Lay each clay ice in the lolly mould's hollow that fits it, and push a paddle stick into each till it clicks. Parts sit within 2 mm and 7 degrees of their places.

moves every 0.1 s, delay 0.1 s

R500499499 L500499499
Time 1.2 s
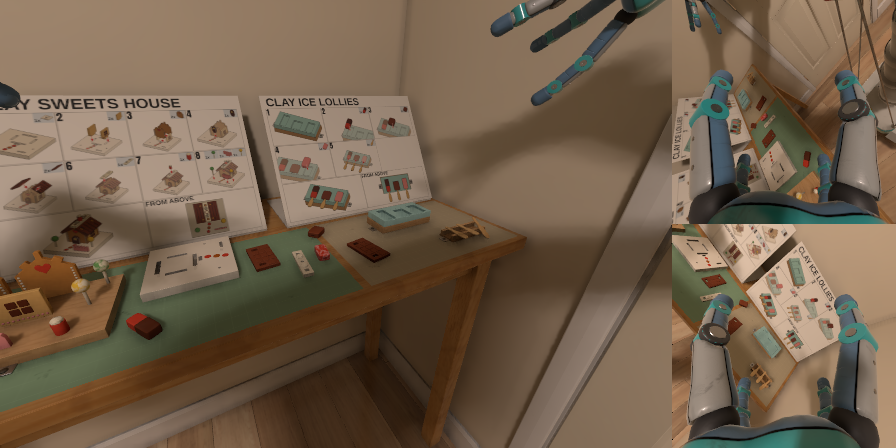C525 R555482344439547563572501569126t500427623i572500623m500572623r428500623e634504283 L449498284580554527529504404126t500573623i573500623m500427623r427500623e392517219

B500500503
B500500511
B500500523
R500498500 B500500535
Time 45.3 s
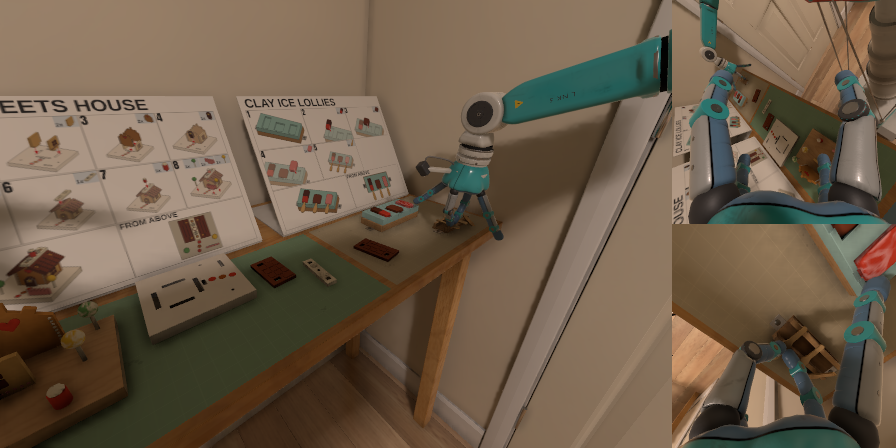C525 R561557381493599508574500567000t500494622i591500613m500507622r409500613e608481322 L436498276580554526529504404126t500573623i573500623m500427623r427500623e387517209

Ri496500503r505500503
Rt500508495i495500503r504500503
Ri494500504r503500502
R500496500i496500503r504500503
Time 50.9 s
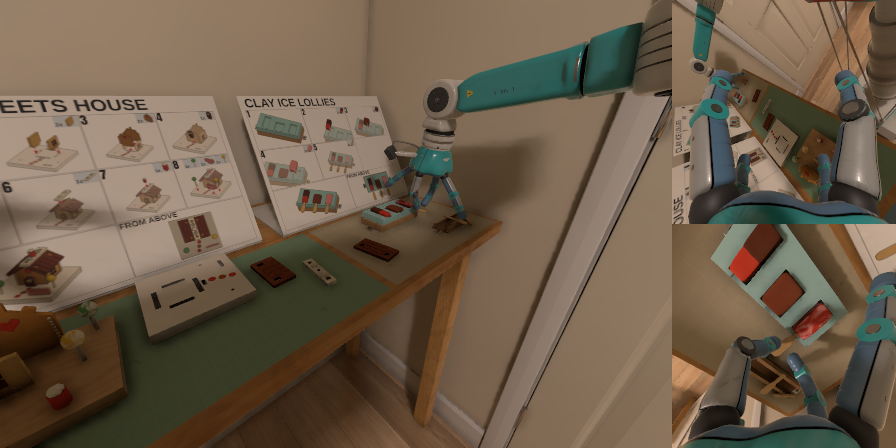C525 R547551393492599509574500567014t500486623i596500609m500514623r404500609e593484330 L436498276580554526529504404126t500573623i573500623m500427623r427500623e387517209

R528495489
R535500488499500499500
R533504488
R526507490
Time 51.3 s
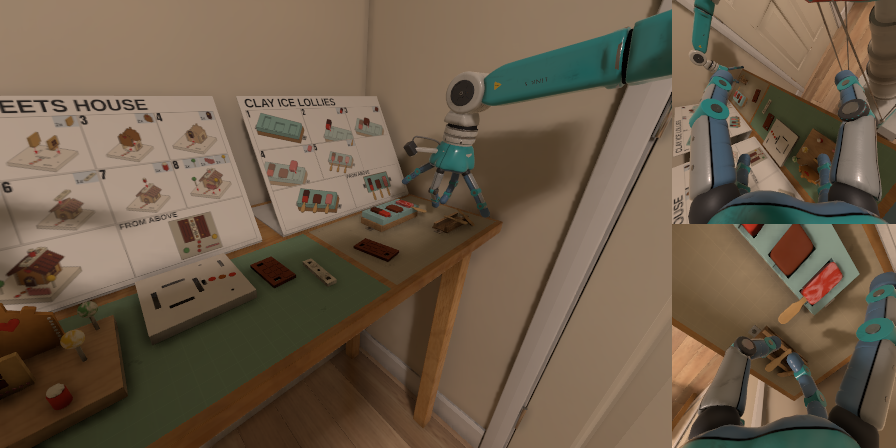C525 R558550389493599508574500567014t500486623i596500609m500514623r404500609e602480326 L436498276580554526529504404126t500573623i573500623m500427623r427500623e387517209

R518509493
R511509496
R505505498
hold
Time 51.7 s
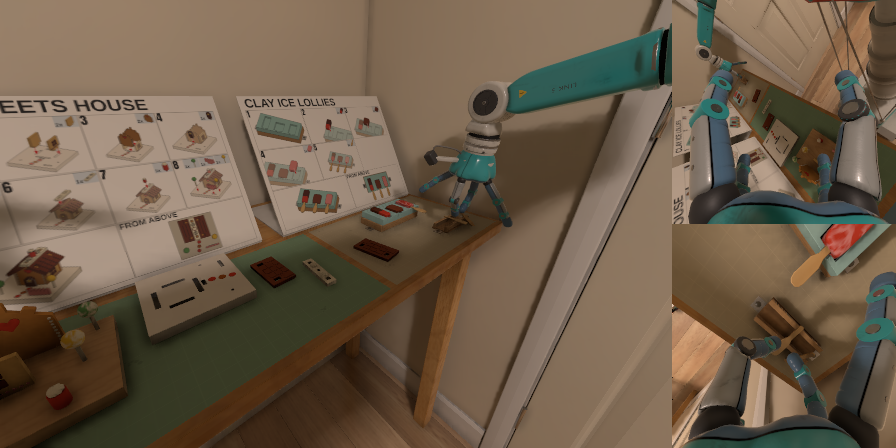C525 R566554386493599508574500567014t500486623i596500609m500514623r404500609e608480323 L436498276580554526529504404126t500573623i573500623m500427623r427500623e387517209

hold
R501503499
R501506499
R501507500
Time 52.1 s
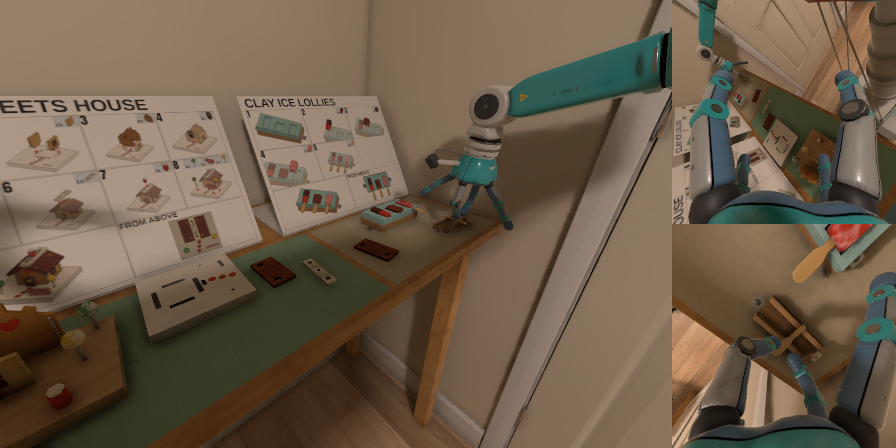C525 R567556386493599508574500567014t500486623i596500609m500514623r404500609e608481323 L436498276580554526529504404126t500573623i573500623m500427623r427500623e387517209

R501505500
R500502499
R500500499
R500500499500499499500
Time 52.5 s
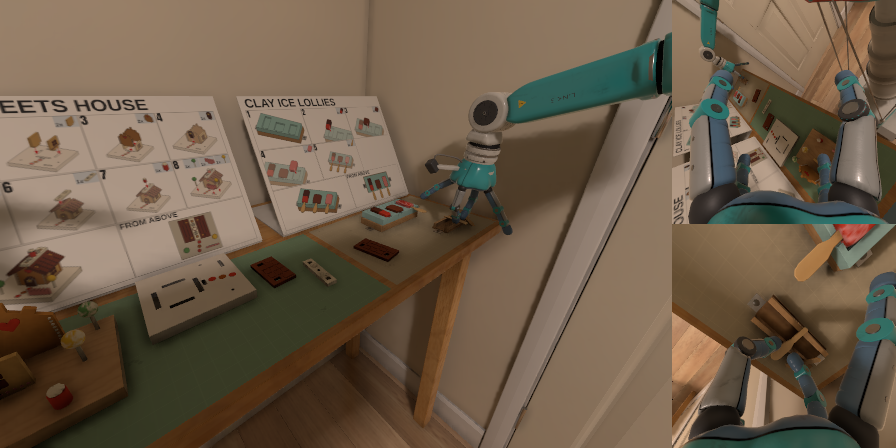C525 R567558386493599508574500567014t500487623i596500609m500514623r404500609e608482323 L436498276580554526529504404126t500573623i573500623m500427623r427500623e387517209

Rt500504500m500496500
R500500499500500500500t500505500
R501500500m500495500
Rt500505500m500495500
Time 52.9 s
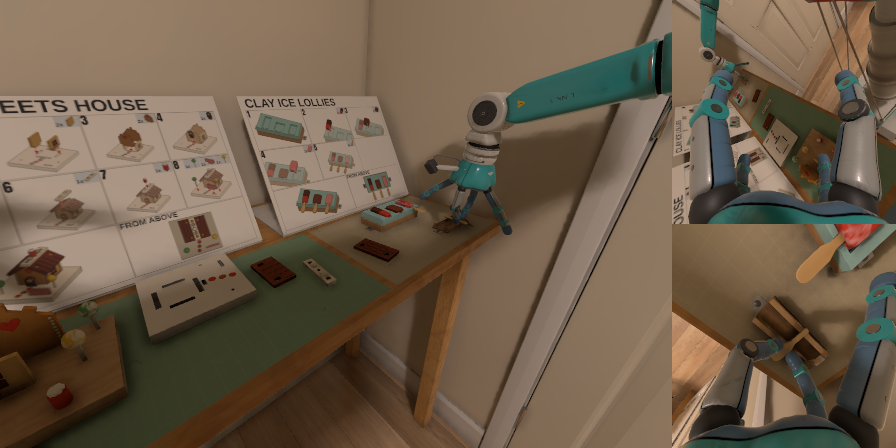C525 R567558386493599508574500567008t500490623i596500609m500512623r404500609e607482323 L436498276580554526529504404126t500573623i573500623m500427623r427500623e387517209

Rt500505500m500495500
Rt500501500m500499500
Rt500504498i499500501m500493497r501500501
Rt500507495i497500502m500488493r505500504
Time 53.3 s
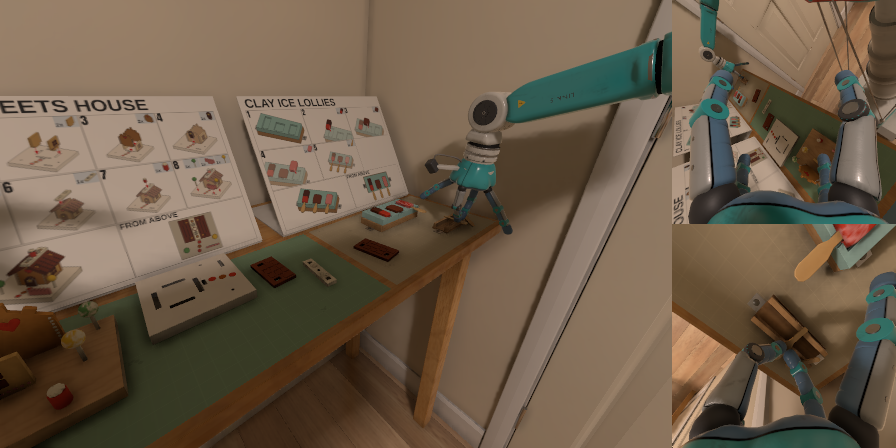C525 R567557386493599508574500567001t500494623i596500609m500509624r404500609e607482323 L436498276580554526529504404126t500573623i573500623m500427623r427500623e387517209

R500500499t500508495i495500504m500486492
Rt500509495i495500504m500486492r505500504
Ri495500504r505500504
Ri495500504r505500504
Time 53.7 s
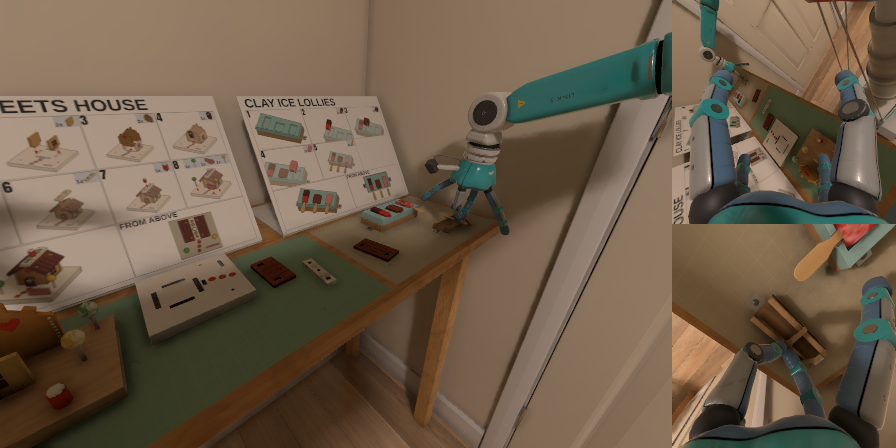C525 R567557386493599508574500567000t500495623i591500612m500507623r409500613e607482323 L436498276580554526529504404126t500573623i573500623m500427623r427500623e387517209

Ri494500504r506500504
Ri494500504r506500504
R500496499i494500503r506500504
R498491499i494500503r506500503
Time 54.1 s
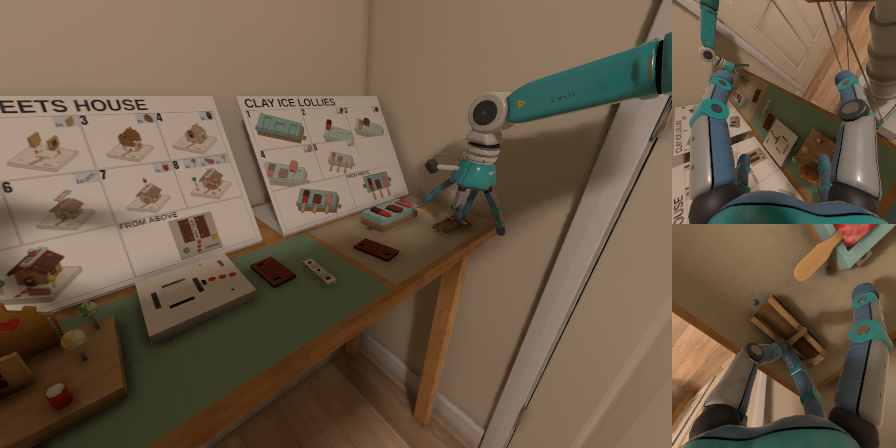C525 R567557386493599508574500567000t500495623i585500617m500507623r415500617e607482323 L436498276580554526529504404126t500573623i573500623m500427623r427500623e387517209

R491483498i494500503r506500503
R482479496
R470483494r505500502
R460489494i497500502
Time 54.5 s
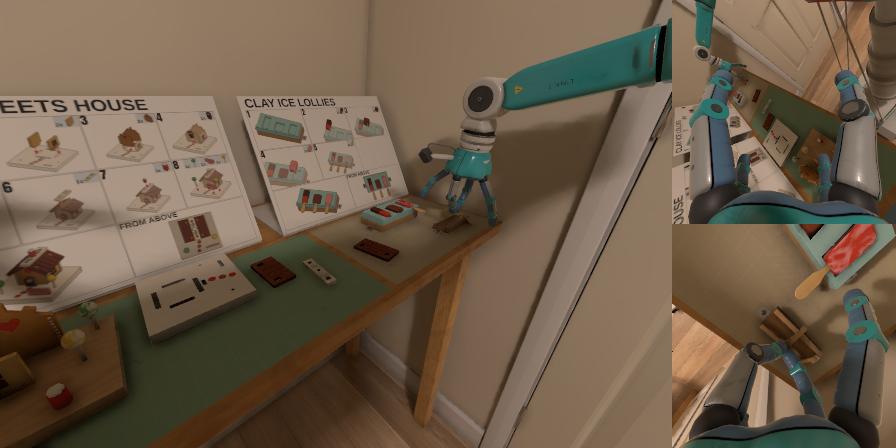C525 R562551385493599508574500567000t500495623i579500620m500507623r421500620e607479323 L436498276580554526529504404126t500573623i573500623m500427623r427500623e387517209

R459496493500500501500
R464501494501501501500
R475505495
R484506496
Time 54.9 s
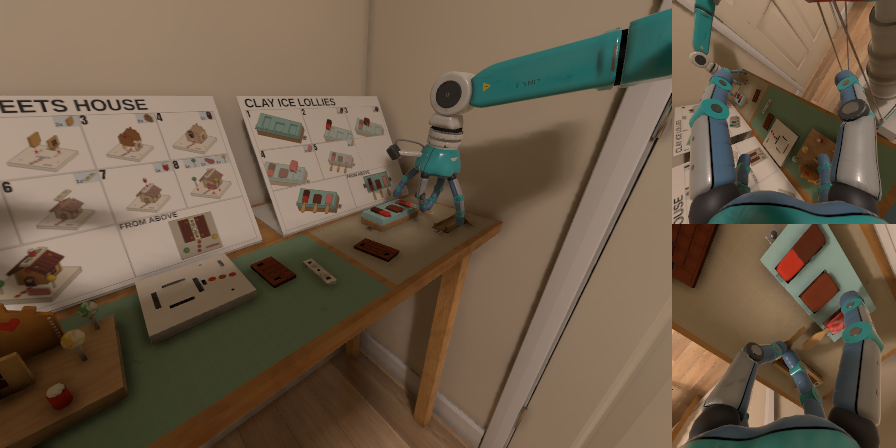C525 R545550383492599509575500567000t500495623i577500621m500507623r425500622e601481327 L436498276580554526529504404126t500573623i573500623m500427623r427500623e387517209

R492503498
hold
hold
R501499499
hold
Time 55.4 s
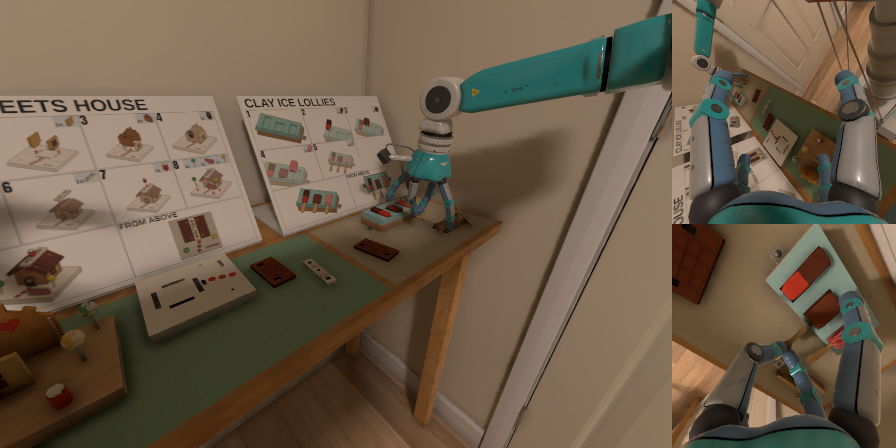C525 R542552382492599509575500567000t500495623i576500621m500507623r425500622e598483328 L436498276580554526529504404126t500573623i573500623m500427623r427500623e387517209

hold
R499500501
R498501503
R498501503
R500501502
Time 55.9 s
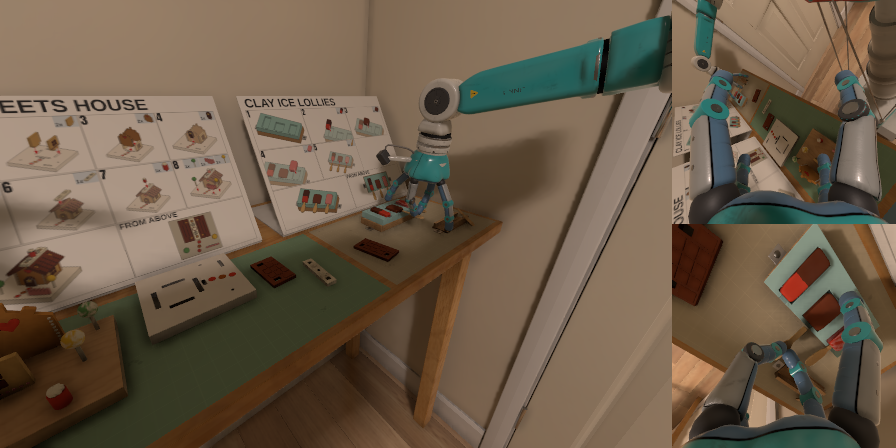C525 R542552383492599509575500567000t500495623i576500621m500507623r425500622e597483328 L436498276580554526529504404126t500573623i573500623m500427623r427500623e387517209

R501502501
R501502501
hold
hold
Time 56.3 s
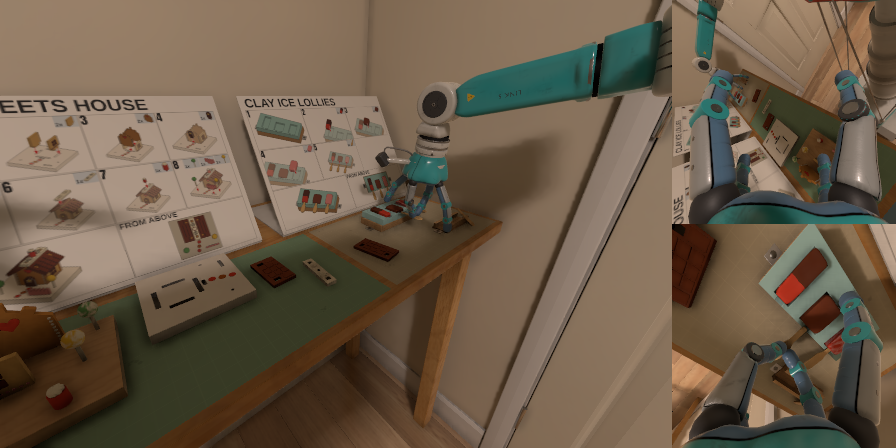C525 R542554384492599509575500567000t500495623i576500621m500507623r425500622e596484328 L436498276580554526529504404126t500573623i573500623m500427623r427500623e387517209

hold
R499498500t500515490i501500500m500479485r498500499
R497499502t500522484m500470475
R496499504t500523483m500468473r499500500
R495498505i499500500
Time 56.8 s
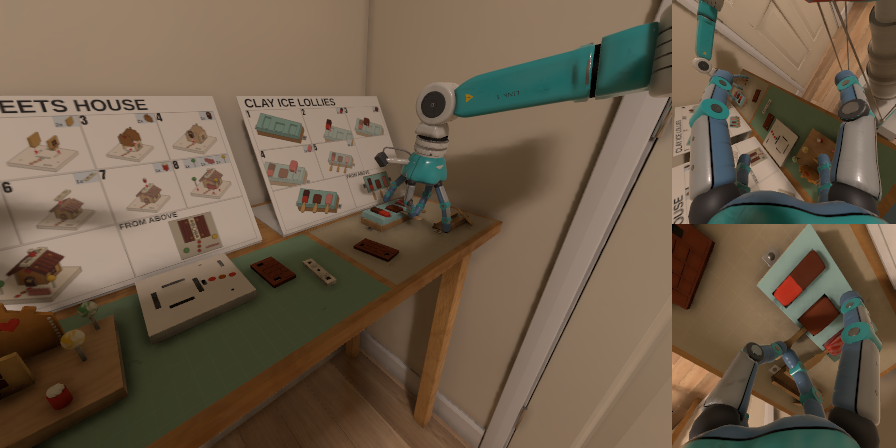C525 R541554384492599509575500567000t500495623i577500621m500507623r424500621e595484329 L436498276580554526529504404126t500573623i573500623m500427623r427500623e387517209

R493498506m500468472r501500501
R492498508
R494498506
hold
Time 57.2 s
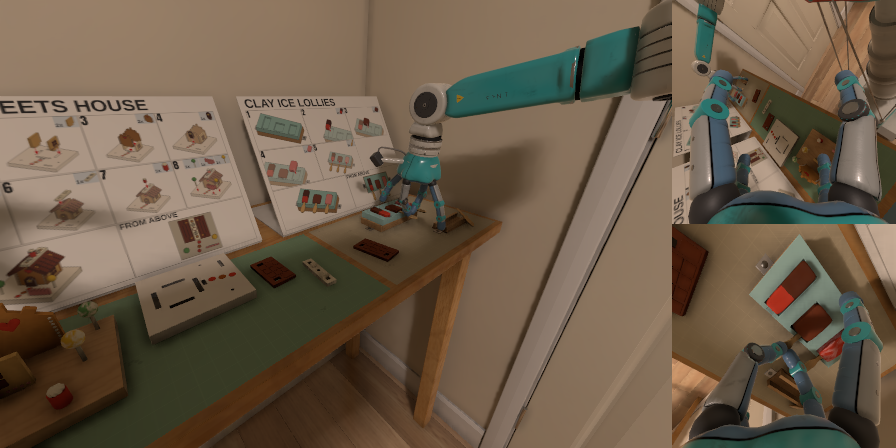C525 R539554387493599508575500566000t500495623i576500621m500507623r424500622e592485330 L436498276580554527529504404126t500573623i573500623m500427623r427500623e387517209

R499499500
R502499497i499500501r501500500
R502499497
hold
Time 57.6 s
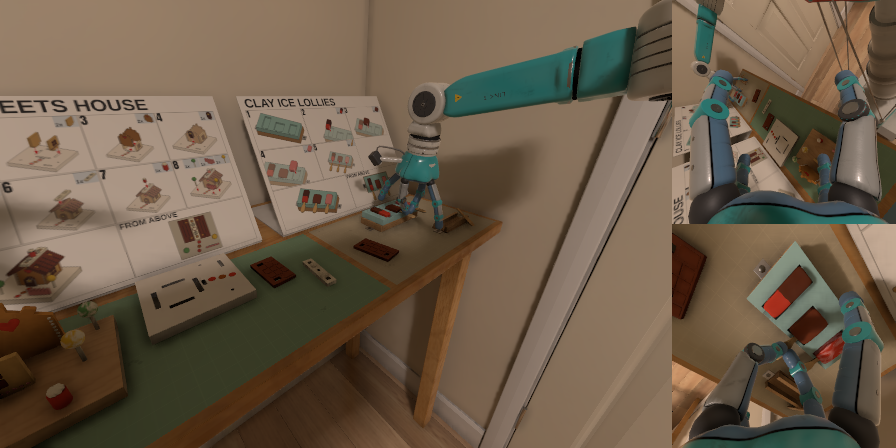C525 R539554387492599509575500567000t500495623i576500621m500508623r424500622e592485330 L436498276580554526529504404126t500573623i573500623m500427623r427500623e387517209

hold
Rt500520485i502500499m500470475r498500499
Rt500509492i510500495m500483487r491500495
Rt500496499i515500491m500499497r483500490
Rt500491501i514500491m500506500
